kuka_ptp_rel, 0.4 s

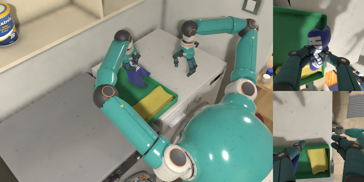R joints 149 91 -90 122 120 -96 -115, 400 -239 138, 0 0 -100, -100 4 0, 70, tips 0 -44 146, 12 43 147, -12 43 147. L joints 140 40 -82 69 -65 77 -30, 587 -72 150, 11 -35 -93, -4 -94 35, 0, tips 0 8 142, 12 -10 145, -12 -7 144. Torso joints 336. Base. Camera -133 617 1003, 49 -49 -72, -71 -71 -1

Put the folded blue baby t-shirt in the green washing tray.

L: PTP_REL {A1 -2.24, A2 3.22, A3 0.39, A4 2.70, A5 0.30, A6 -0.67, A7 -1.25}
L: GRIP(0.6)
